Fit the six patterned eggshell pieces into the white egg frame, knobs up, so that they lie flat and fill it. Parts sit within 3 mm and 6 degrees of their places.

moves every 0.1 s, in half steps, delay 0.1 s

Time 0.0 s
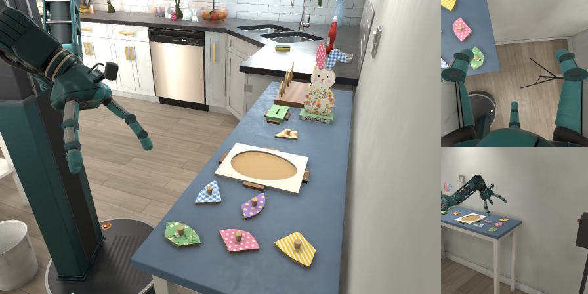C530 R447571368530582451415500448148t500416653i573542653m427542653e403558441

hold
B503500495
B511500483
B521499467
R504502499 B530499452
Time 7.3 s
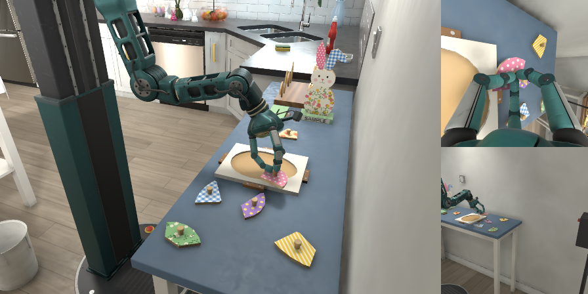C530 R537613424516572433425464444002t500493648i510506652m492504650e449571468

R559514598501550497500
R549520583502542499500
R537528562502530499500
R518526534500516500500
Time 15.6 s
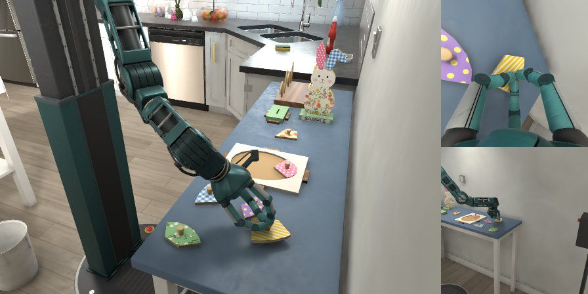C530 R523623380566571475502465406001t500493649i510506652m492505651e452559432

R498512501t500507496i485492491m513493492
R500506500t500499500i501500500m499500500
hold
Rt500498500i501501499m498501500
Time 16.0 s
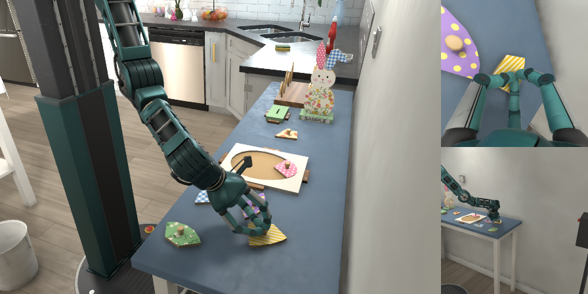C530 R522626380567571479507465407002t500493649i511506652m492505651e453557429

Rt500497500i502501499m498501500
Rt500495500i504502499m495503500
Rt500491502i505503500m494504501
Rt500493503i505503501m494503501
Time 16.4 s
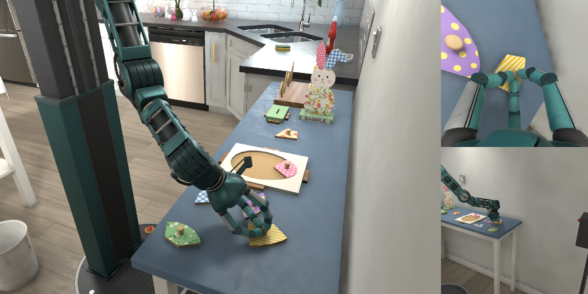C530 R522626380567571479507465406009t500489649i513508651m490506651e453557429

Rt500494503m495503501
R497496502m497502501
R495492503t500497501
R494486506500516500500
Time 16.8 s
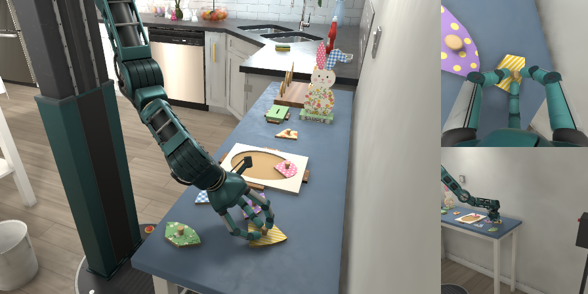C530 R522626380567571479507465406022t500482652i518510652m483510652e453557430

R495480511498536501500
R501480516498558501500
R510484518500574500500
R514488517500578500500
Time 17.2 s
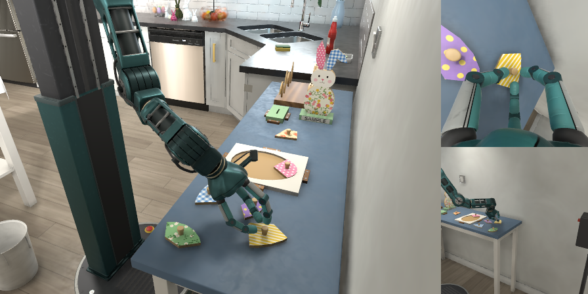C530 R521622382558572462484465408024t500480652i518510652m483510652e448565442

R516492513500578500500
R517496510500574500500
R516498509500570500500
R514496510500566500500
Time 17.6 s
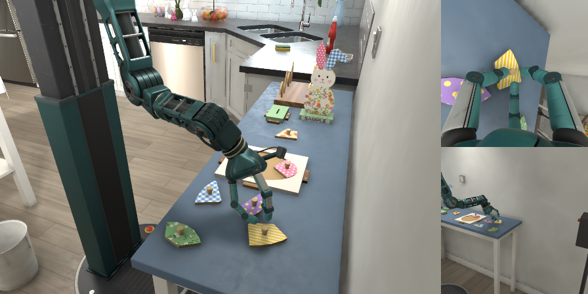C530 R524620384528572437436465432024t500480652i518510652m483510652e448569454

R514496510502564499500
R516498509502562499500
R514498507499562498500
R513498505499558498500
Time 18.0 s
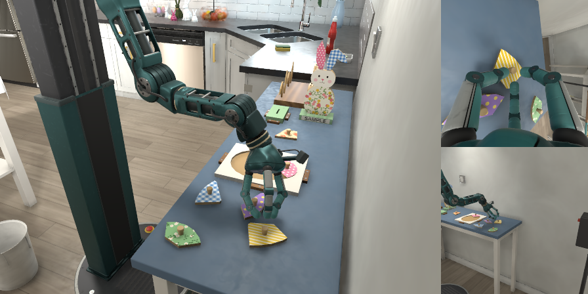C530 R526620386496573431411465469024t500480652i518510652m483510652e457566455

R512498504500550500500
R508498504500536500500
R504500502502524499500
R501500502502512499500
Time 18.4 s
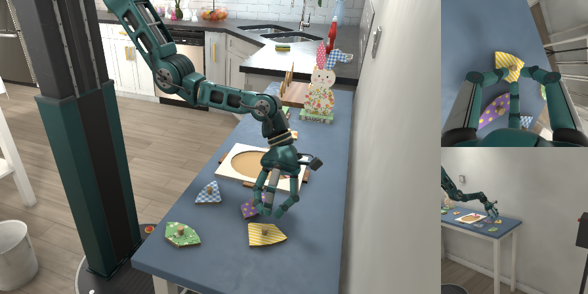C530 R528619387472572437406466503024t500480652i518510652m483510652e470560453

R500500500500504500500
hold
R500500500
hold
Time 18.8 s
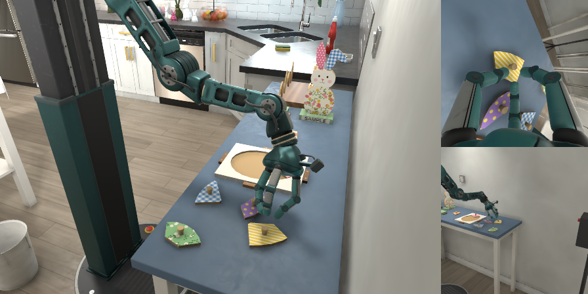C530 R528619387468573439406466508024t500480652i518510652m483510652e472558452

R498506497
R496512491
R495520482
R490528475
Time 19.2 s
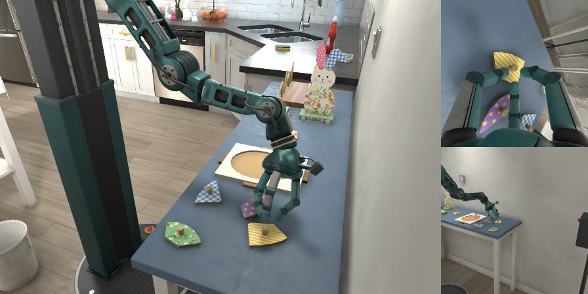C530 R528621386468573439406466508024t500480652i518510652m483510652e472558451

R492526477
R494520484t500501500i499499500m501499500
R496512491t500504500i496498500m504498500
hold
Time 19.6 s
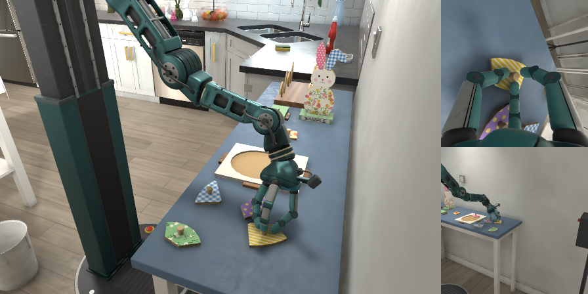C530 R526626381468573439406466508022t500482652i518510652m483510652e474555448

R496504498t500503501i496498500m504498500
Rt500503501i496498500m504498500
Rt500503501i496498500m501500500
Rt500499501i499500500
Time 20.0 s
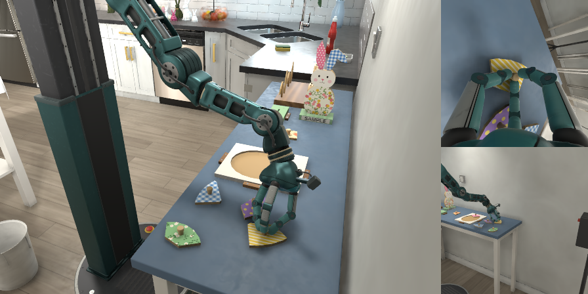C530 R526626381468573439406466508013t500486652i514508653m486508653e474555448

Rt500509495i488493492m513492492
Rt500520488i474485481m527484481
Rt500529479i465480468m536479468
R498494501t500527481i467481472m534480470
R499488503t500521485m530483474
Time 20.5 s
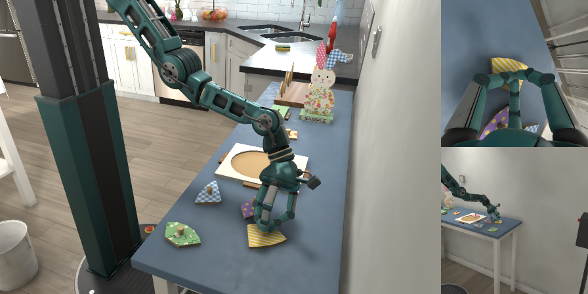C530 R526626381468572439406466508002t500494648i510506651m492505650e474555448

R503468515500488500500t500515491i471483476m526485479
R504450534500472500500t500511494i475486481m522488484
R504452560500452500500t500512493i473485478m523487482
R505462579500432500500t500516490i470483474m527485478
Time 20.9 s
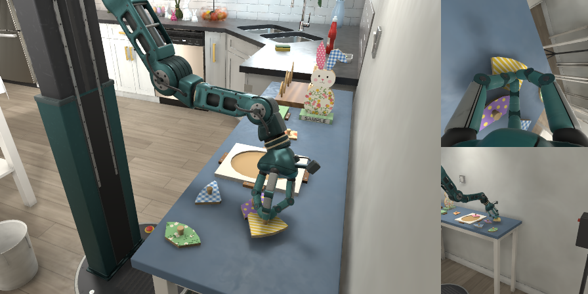C530 R527620384475573436406466499002t500494648i510506651m492505650e467561452

R507476592500418500500t500519487i466481468m530483473
R510484597500414500500i466481468m531483473
R511490601500412500500i466481468m531483473
R511494601500410500500i466481468m531484473
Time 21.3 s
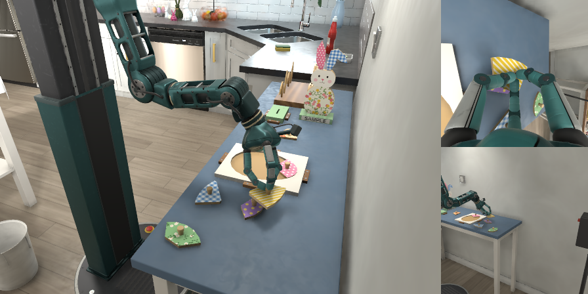C530 R529614406519573434426466442002t500494648i510506651m492505650e449571463

R513498602500410500500m531484473
R513500602500410500500t500518488i465481467m531484472
R512502600502410499500i465481467m531484472
R514506599503410501500i465481467m531484472
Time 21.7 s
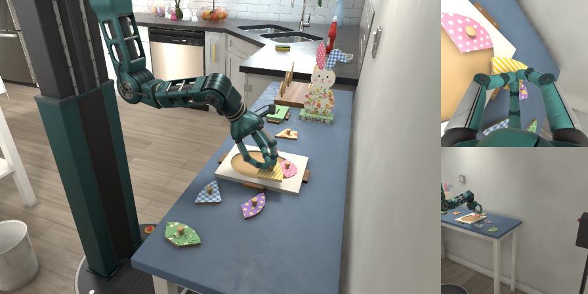C530 R533613429556572459478465409002t500494648i510506651m492505650e439573467

R514510596501410502500i465481467m531484472
R517514593500410500500i465481467m532485472
R514520578503424501500t500520486i467481470
R510526561503444501500
